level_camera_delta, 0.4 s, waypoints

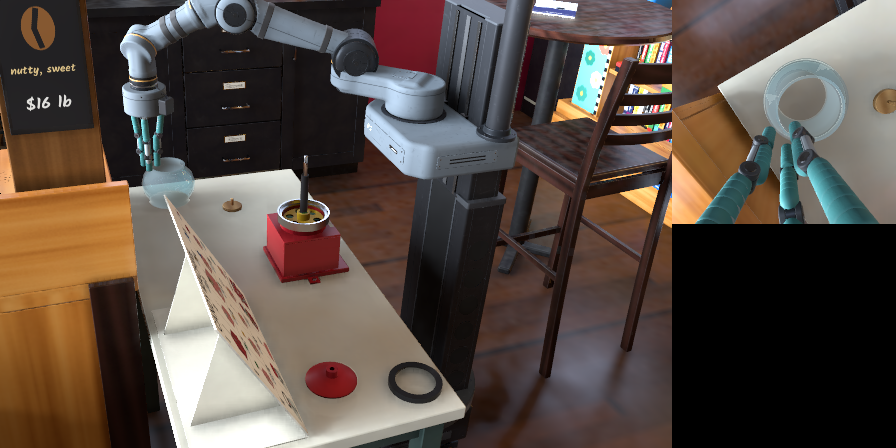R -418 803 1636, 0 100 0, 81 0 59, 22. Camera 920, 3 50 86, 100 -6 0

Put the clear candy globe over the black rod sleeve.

R500513500500500500478
